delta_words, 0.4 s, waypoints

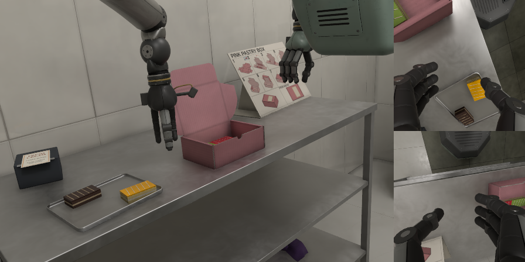R 309 217 1207, -14 98 -11, -78 -18 -60, 53, tips 0 -36 145, 23 35 147, 0 35 146, -23 34 147. L -109 299 934, 1 100 -7, 16 -7 -98, 73, tips 0 46 145, 23 -45 147, 0 -45 147, -23 -44 147. Base. Camera 1214, -3 29 96, 99 10 0

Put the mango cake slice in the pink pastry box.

R right 0 tipaway 0 open 1t500500500i500501500m500500500r500500500 L left 90 down 25 near 76 tipnear 2 ccw 27 tipright 1 open 1t500500500i500499500m500500500r500499500 B500500500
